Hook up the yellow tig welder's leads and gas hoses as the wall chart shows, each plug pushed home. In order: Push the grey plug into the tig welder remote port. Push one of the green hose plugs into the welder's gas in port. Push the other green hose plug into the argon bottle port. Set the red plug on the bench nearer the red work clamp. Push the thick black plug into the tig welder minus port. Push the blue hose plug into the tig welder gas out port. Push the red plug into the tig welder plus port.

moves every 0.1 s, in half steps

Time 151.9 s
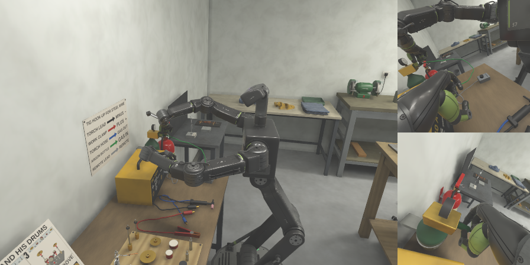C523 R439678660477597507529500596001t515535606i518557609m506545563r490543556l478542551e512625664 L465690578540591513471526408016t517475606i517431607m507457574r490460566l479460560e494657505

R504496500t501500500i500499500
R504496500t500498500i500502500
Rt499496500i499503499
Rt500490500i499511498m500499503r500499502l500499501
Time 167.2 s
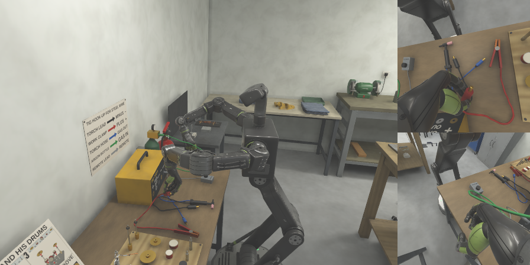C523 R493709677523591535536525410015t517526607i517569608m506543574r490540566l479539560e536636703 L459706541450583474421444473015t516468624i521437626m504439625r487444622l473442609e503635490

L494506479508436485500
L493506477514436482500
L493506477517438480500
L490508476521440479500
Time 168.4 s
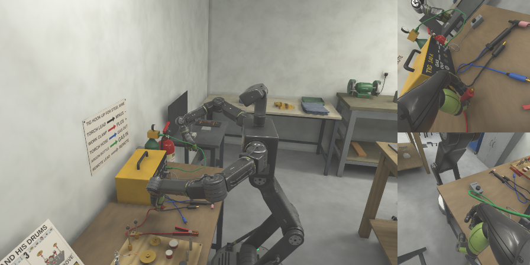C523 R493709677523591535536525410015t517526607i517569608m506543574r490540566l479539560e536636703 L450721529480598501493500400015t514467624i521438626m504438626r487444622l473442609e516652472

L508550498505496551500
L507546501502500537500
L505544502502502521500
L504538503
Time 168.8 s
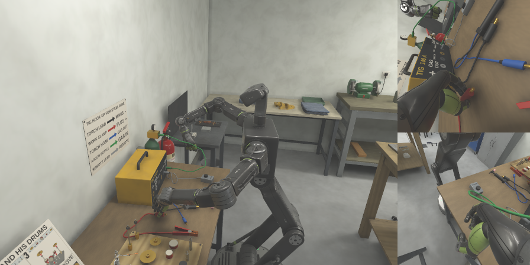C523 R493709677523591535536525410015t517526607i517569608m506543574r490540566l479539560e536636703 L450730529459591503494500400015t514467624i521438626m504438625r487444622l473442609e523656467

L503532501
L503516501
L503504501t506485496
hold
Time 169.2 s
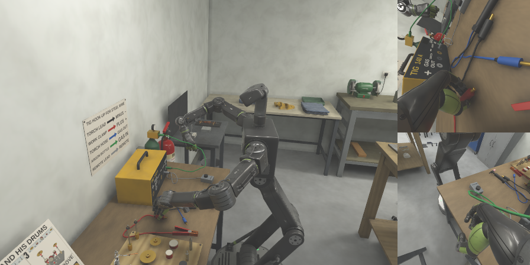C523 R493709677523591535536526410015t517526607i517569608m506543574r490540566l479539560e536636703 L450733530458591503493500400015t515468624i521438626m504438625r487444622l473442609e523658467

hold
Lt504488497i499508498m500503500
Lt501496499i500503499m500501500
Lt500501500i500499500m500499500r500499500l500499500
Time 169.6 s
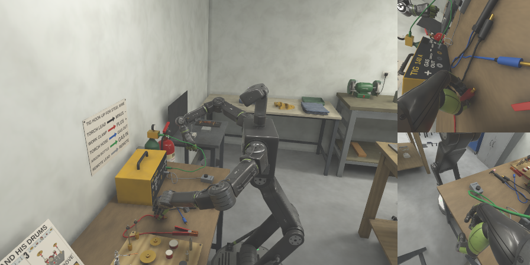C523 R493709677523591535536526410015t517526607i517569608m506543574r490540566l479539560e536636703 L450733530458591503493500400016t515468625i521438626m504437626r487444622l473442609e523658467

Lt500503500i500497500m500497500r500496500l500496500
Lt501505500i500495500m500495500r500494500l500494500
Lt501509500i500490500m500491500r500487500l500490500
Lt501508499i500489500m500492499r500488500l500491500
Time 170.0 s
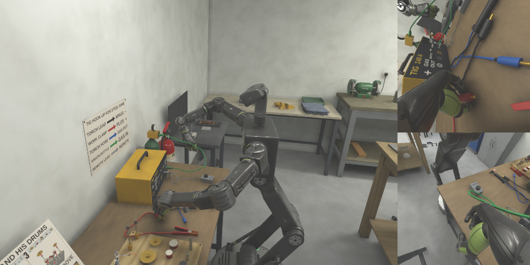C523 R493709677523591535536526410015t517526607i517569608m506543574r490540566l479539560e536636703 L450734529458591503493500400031t515476625i521432625m504429626r487435622l472434609e523658467

Lt501507499i500489500m500494499r500491500l500491500
Lt500501499m500498499l500494500
Lt500498500m500501500
Lm500502500
Li501499500
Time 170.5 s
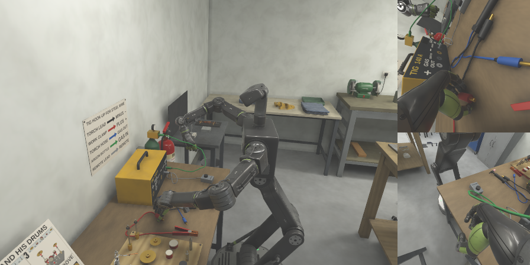C523 R493709677523591535536526410015t517526607i517569608m506543574r490540566l479539560e536636703 L450734530459591503493500400038t515478624i521425625m504426625r487428622l472426609e523658467

Li501501500m500503500
Li500503500m500499500
hold
Lt500497500i500500501m500501500r500502500l500502500
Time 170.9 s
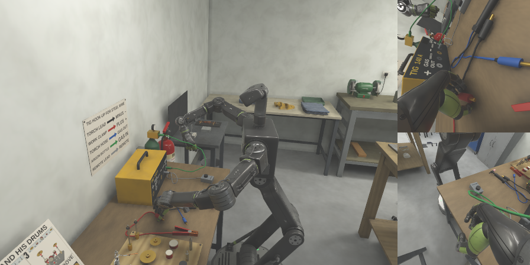C523 R493709677523591535536526410015t517526607i517569608m506543574r490540566l479539560e536636703 L450734530459591503493500400037t515478624i521427625m504426625r487428622l472426609e523658467

Lt501484496i500506499m500505499r500500499l500500499
Lt502473492i500512497m500509498
Li500513497r500502500l500502500
Lt501492498i500506499m500507499r500504501l500504501
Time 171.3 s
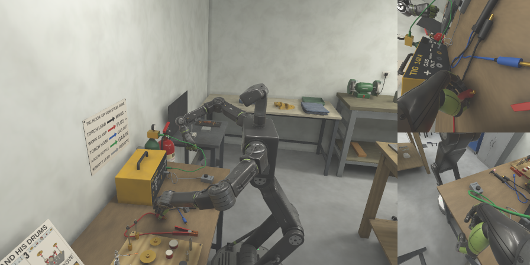C523 R493709677523591535536526410015t517526607i517569608m506543574r490540566l479539560e536636703 L450734530459591503493500400019t515464621i521433624m504428625r487429621l472427609e523658467

Lt500501501i500501500m500506499r500505500l500505501
Lt500503501i500500501m500505499r500503500l500503500
L502496499t500503501i500499500
L501478497t500502501i500499501m500504500r500502500l500502500
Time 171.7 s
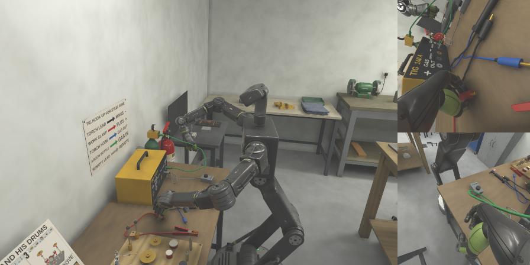C523 R493709677523591535536526410015t517526607i517569608m506543574r490540566l479539560e536636703 L450734530459591503493500400022t515469623i521433625m504430625r487434622l472432609e523658467

L502458499t500502501i500498500m500503500
L506440504501498497500
L518434509500498491500t500508501i500497501m500497501r500493500l500493500
L541438520498494479500i500498501r500493500
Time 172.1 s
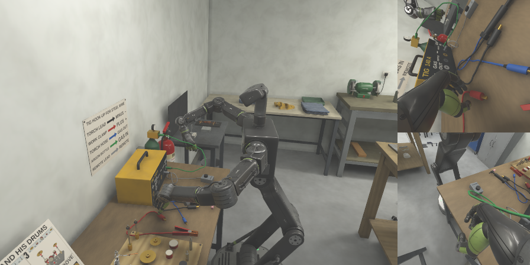C523 R493709677523591535536526410015t517526607i517569608m506543574r490540566l479539560e536636703 L451723530461592503494501400025t515472624i521430625m504432625r487434621l472432610e525654465

L564448531498490465500m500497500
L578460535498488456500t500502500
L583472537499488453500
Re497504499 L585490541501488453500e490488507
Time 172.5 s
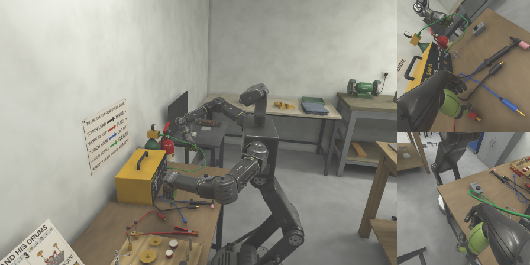C523 R493709677523591535536526410015t517526607i517569608m506543574r490540566l479539560e536636703 L467715537489599500503500400033t515477624i521429626m504429625r487428621l472426609e525649465

L584508539504488454500e486494512
L577524533503490461500
L565534528501492470500
L546538520501496484500
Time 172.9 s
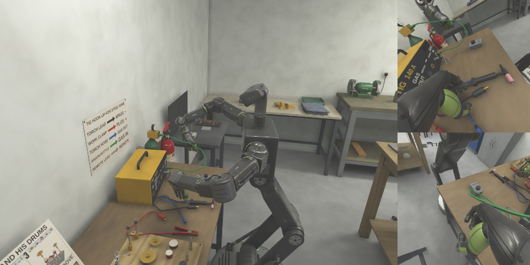C523 R493709677523591535536526410015t517526607i517569608m506543574r490540566l479539560e536636703 L484719545518598502510500401033t515477624i521429626m504429625r487428621l472426609e523649466

L528534511
L513520505
hold
hold
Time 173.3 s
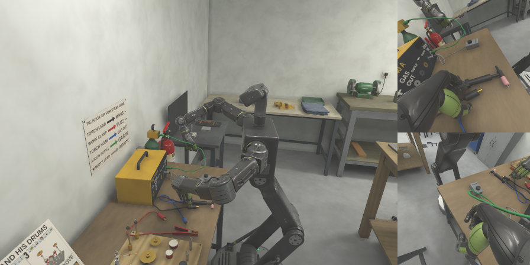C523 R493709677523591535536526410015t517526607i517569608m506543574r490540566l479539560e536636703 L488724546520598502511500401033t515477624i521429626m504429625r487428621l472426609e523651467

hold
L504514509
L508532516
L507540514499500498500
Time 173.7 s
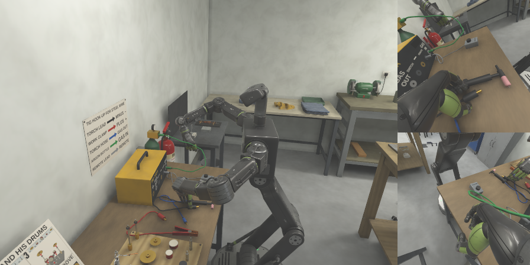C523 R493709677523591535536526410015t517526607i517569608m506543574r490540566l479539560e536636703 L489729549520598502510500401033t515477624i521429626m504429625r487428621l472426609e521652468

L504538507
L504530503
L504520498
L502508499
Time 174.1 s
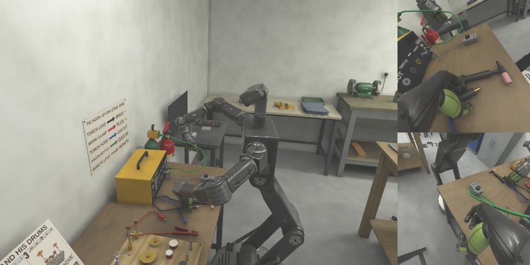C523 R493709677523591535536526410015t517526607i517569608m506543574r490540566l479539560e536636703 L489734549521598503510500401032t515477624i521430626m504429625r488429621l472426609e519655470

hold
hold
L502502499t500495500i500506500m500504501r500504501l500505500
L501500497
Lt500495500i500506500r500504500l500505500
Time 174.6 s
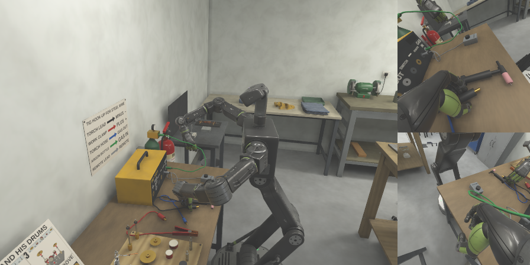C523 R493709677523591535536525410015t517526607i517569608m506543574r490540566l479539560e536636703 L489734550520598503510501401026t515474624i521434626m504432625r488431622l472430609e519655470

L503500496t500496500i500506500m500505500r500506500l500505500
Lt500496500i500506500m500505500r500506500l500506500
Lt500496500i500507500m500505500r500505500l501506500
Lt500501500i500501499m500505500r500506500l501506500
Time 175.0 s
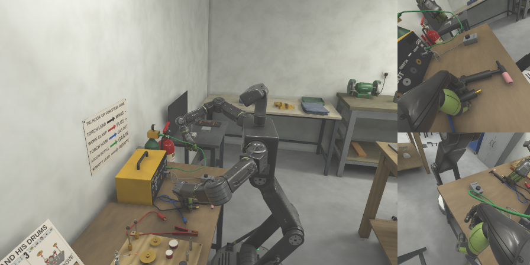C523 R493709677523591535536525410015t517526607i517569608m506543574r490540566l479539560e536636703 L489734549520598502511500401018t515471625i521439626m504437625r488437622l472437609e519655470

Lm500505500r500506500l500506500
Lt500498500i500502499m499500500r500506500l500506500
Lt501490498i500507499m500500499r500505500
Lt501485496i500510498m500501499
